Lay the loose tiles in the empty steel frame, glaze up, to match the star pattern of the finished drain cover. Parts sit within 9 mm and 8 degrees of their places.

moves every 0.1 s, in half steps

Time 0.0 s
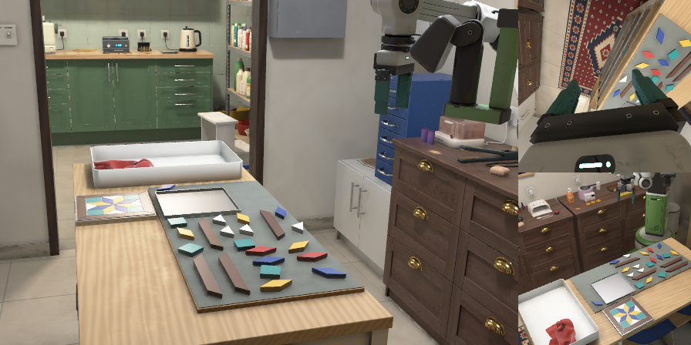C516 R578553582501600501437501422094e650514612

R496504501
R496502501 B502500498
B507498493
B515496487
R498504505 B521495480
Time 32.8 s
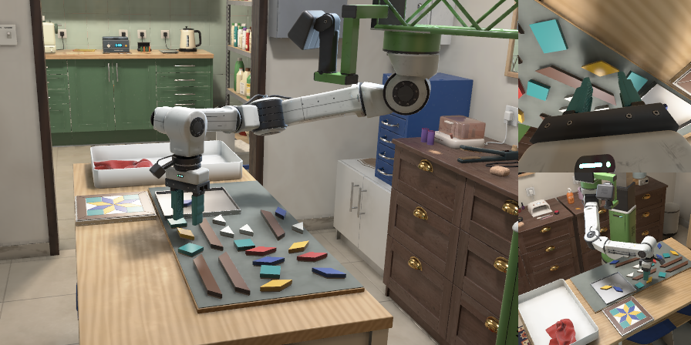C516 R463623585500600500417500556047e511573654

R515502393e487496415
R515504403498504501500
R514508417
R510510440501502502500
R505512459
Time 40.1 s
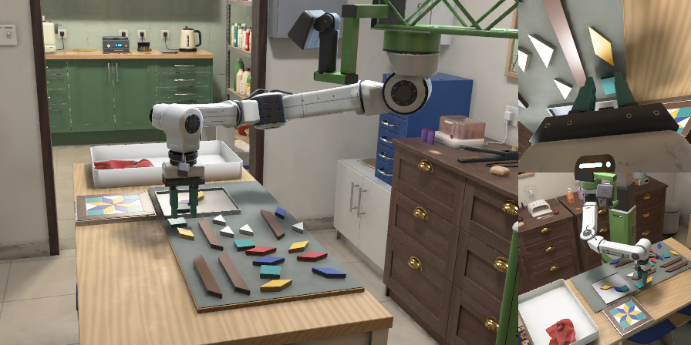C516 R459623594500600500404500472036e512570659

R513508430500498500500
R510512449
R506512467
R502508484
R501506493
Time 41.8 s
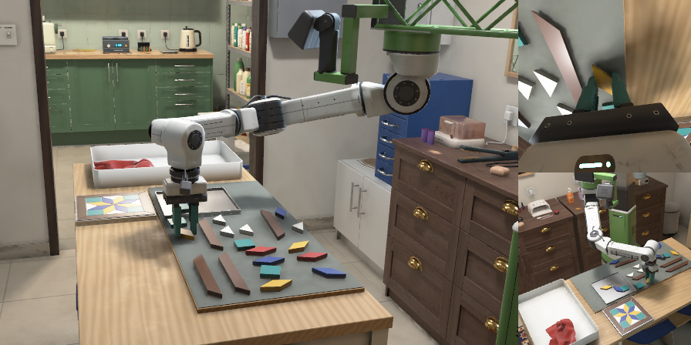C516 R461630584500600500404500471027e511573650

R500486500
R501470502e497486503
R503468514500494500500e500488515
R507476529500488500500
R510482552500480500500
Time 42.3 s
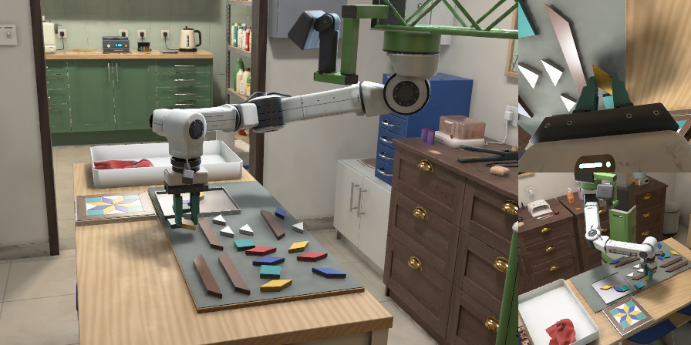C516 R462623587500600500406500467027e511571653

R514488572500472500500
R518494588499466498500
R521498595501464497500
R520500598502462499500
R520502598500462500500
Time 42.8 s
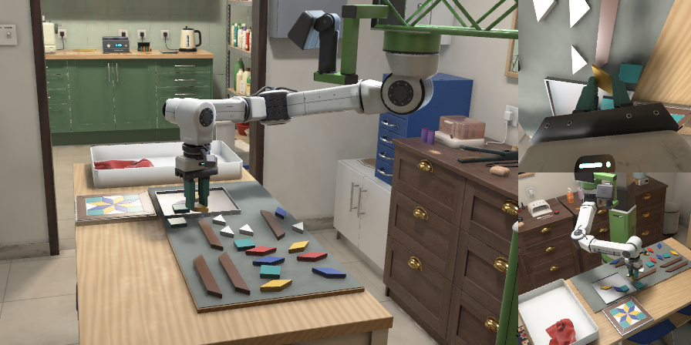C516 R467621610499600500421500439027e518570674

R520502598500462500500e544500577
R519502596500464500500e545502570
R518506588501466497500
R515510576501470497500
R511514554500478500500
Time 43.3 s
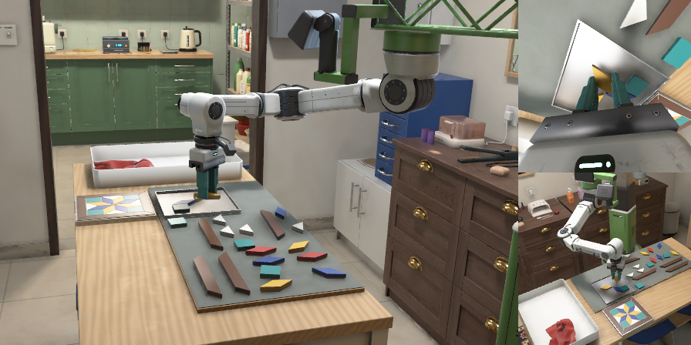C516 R472622634500600500445500417027e530571692

R508516536500486500500
R504512520
R501506508
hold
hold
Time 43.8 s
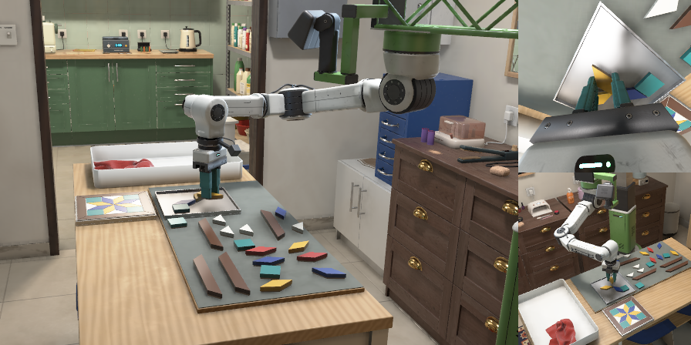C516 R473624639500600500450500414027e533571696

hold
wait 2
R500506500500498500500
R501508502
R503512501
R502514499
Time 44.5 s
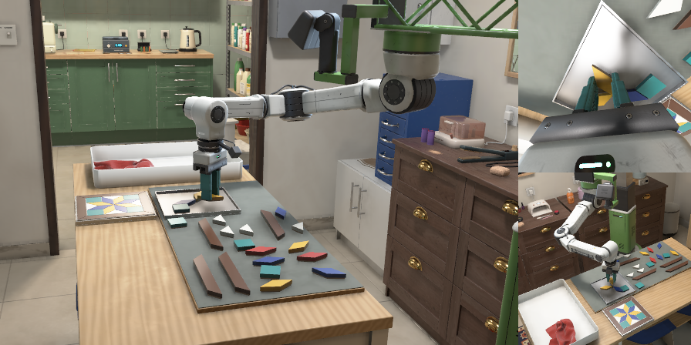C516 R473626639500600500451500413027e533572696

R499516498
R500514500
R500512500
hold
hold
hold
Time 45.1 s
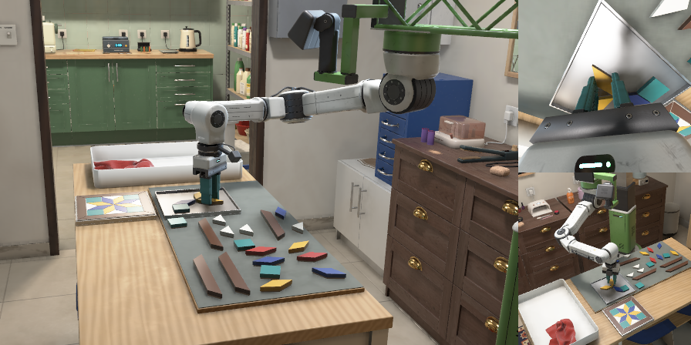C516 R473628639500600500450500413027e533573695

R500502500501500502510
R500502500501500502506
R500502500500500500500
hold
R502496499
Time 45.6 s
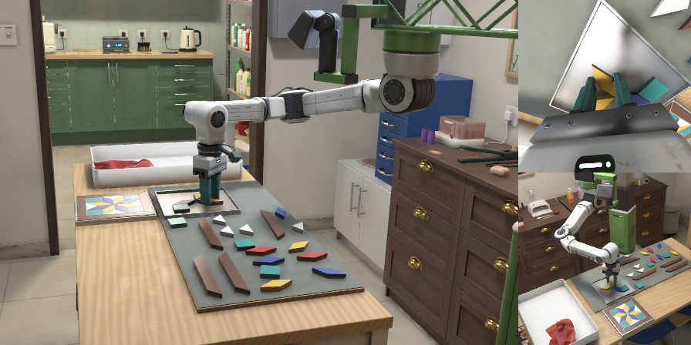C516 R473629639500600500451500413033e533573695

R502484499
R503478492500502500514
R508482477500508500500
R515488455500514500500
R521492434500520500500e478506472
